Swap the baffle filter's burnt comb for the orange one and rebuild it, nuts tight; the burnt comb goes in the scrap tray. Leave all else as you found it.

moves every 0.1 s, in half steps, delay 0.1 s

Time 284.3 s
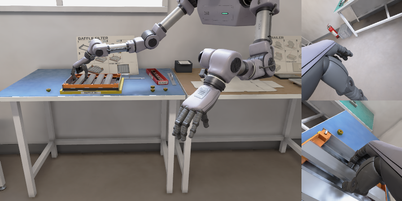C520 R393597613498600501400498496035t515519624i522569626m505569625r488543556l472540550e498540627 L532584420500600500584500554096t515512623i526395624m505394625r484394622l460398603e607551490

hold
Ri500501500m500501500
Rt500499500m500501500
Rt500498500i500502500m500502500
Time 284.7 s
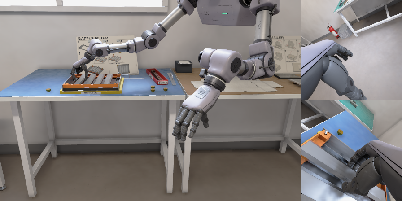C520 R393597613498600501400498496039t515517624i523571626m505571625r488543556l472540550e498540627 L532584420500600500584500554096t515512623i526395624m505394625r484394622l460398603e607551490

Rt500496500i500503500m500503500
Rm500502500
Rt500495500i500501500
Rt500495500
R500496500t500495500
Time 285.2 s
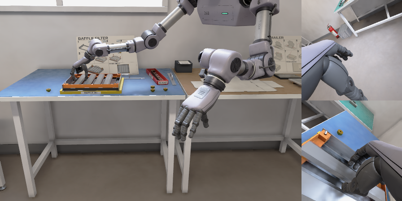C520 R393597613498600501400498496042t515516624i523574626m505574625r488543556l472540550e498540627 L531584420500600500584500554096t515512623i526395624m505394625r484394622l460398603e607551490

R500488500t500494500
R500480500
R500474500
R513466502500498500500t500501500i500501500m500501500r500499502l500499501
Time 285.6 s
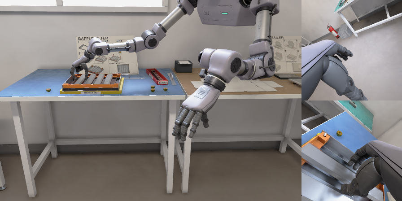C520 R393595613498600501400498496047t515512624i523573626m505574625r488543556l472540550e498540627 L532584420500600500584500554096t515512623i526395624m505394625r484394622l460398603e607551490

R534462508500494500500t500505500i500502500m500502500r500499505l500499504
R565472514500490500500t500506500r500499506l501497505
R589486514500484497500t500505500r500499506l501498506
R602496517500482497500t500503500r500499505l500499505
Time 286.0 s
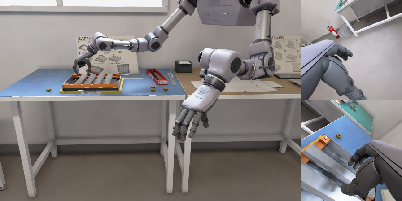C520 R400588615497600501400497492045t515515624i523575626m505575626r488541560l473539554e505546635 L531584420500600500584500554096t515512623i526395624m505394625r484394622l460398603e607551490

R607500518500480497500t500502500r500499504
R604502518498480496500
R605502516498480496500l500500501
R604502515498480496500
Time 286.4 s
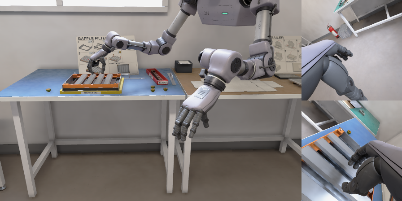C520 R422587618498600501402498478043t515518624i523575626m505576626r489540565l473538559e521553654 L532584420500600500584500554096t515512623i526395624m505394625r484394622l460398603e607551490

R605502516498480496500
R600502517498482496500
R589504514500486497500
R563512510498490499500
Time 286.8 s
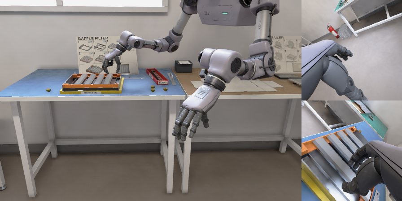C520 R443587621499600501406499465043t515518624i523575626m505576626r489540566l473538559e535551674 L532584421500600500584500554096t515512623i526395624m505394625r484394622l460398603e607551490

R541520506498492499500
R518516503
R504508501
hold
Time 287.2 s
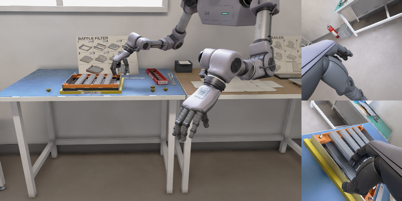C520 R453590622499600500408499460043t515518624i523575626m505576626r489540566l473538559e542548681 L532584421500600500584500554096t515512623i526395624m505394625r484394622l460398603e607551490

hold
hold
B496502498
B487505493
B476510485
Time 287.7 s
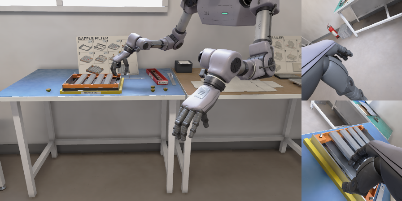C520 R453590623500600500408500460043t515518624i523575626m505576626r489540566l473538559e542548681 L531584421500600500584500554096t515512623i526395624m505394625r484394622l460398603e608551490

B464516478
B455520473
B448524469
B443526466
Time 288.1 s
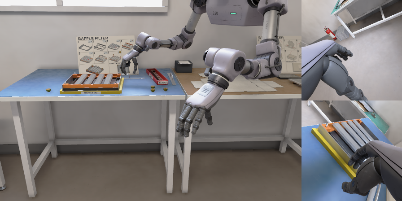C520 R470591633500600500406500466043t515518624i523575626m505576626r489540566l473538559e562548686 L537584427500600500587500549096t515512623i526395624m505394625r484394622l460398603e616551492

B440528464
B439527463
B443526465
B448524468
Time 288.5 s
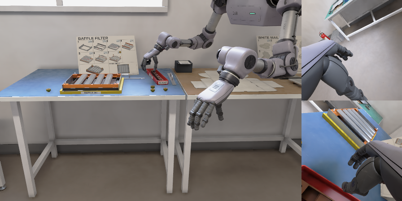C520 R503591650500600500403500476043t515518624i523575626m505576626r489540566l473538559e599548693 L548584438500600500592500540096t515512623i526395624m505394625r484394622l460398603e633551494

B454521472
B463516478
B473512484
B484507490
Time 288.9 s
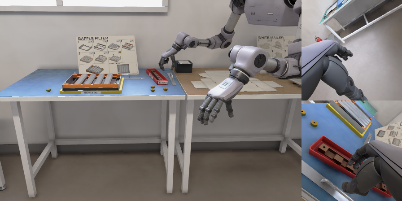C520 R530591661500600500401500484043t515518624i523575626m505576626r489540566l473538559e630548696 L557584445500600500595500532096t515512623i526395624m505394625r484394622l460398603e647551495

hold
hold
hold
hold
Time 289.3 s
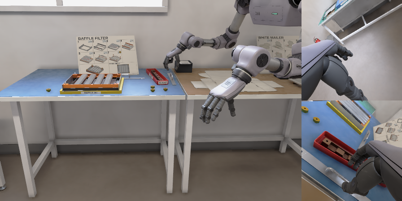C520 R535591663500600500401500485043t515518624i523575626m505576626r489540566l473538559e636548696 L558584447500600500595500530096t515512623i526395624m505394625r484394622l460398603e649551495

hold
hold
hold
Ri500501500
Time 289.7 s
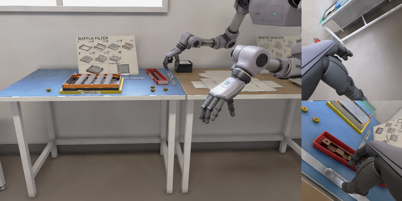C520 R535591662500600500401500485043t515518624i523575626m505576626r489540566l473538559e636548696 L558584447500600500595500530096t515512623i526395624m505394625r484394622l460398603e649551495

Rt500495501i501507501m500503500r500499503
Rt500485501i502517501m500513501r501497519l501498510
Rt500476500i502524500m500523501r499519546l499506534
Rt500476498i502522498m500526500r496552552l494535548
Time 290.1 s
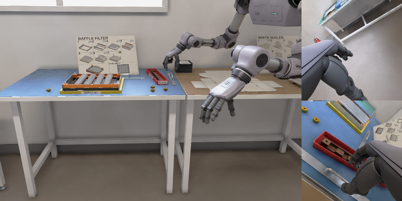C520 R535591663500600500401500485054t515512625i524583627m505580626r489538572l473537562e636548696 L558584447500600500595500530096t515512623i526395624m505394625r484394622l460398603e649551495

Rt500484497r495566533l488561533
Rm500509498
Rm500503499r498519498l494529496
Rr499507499l497512495
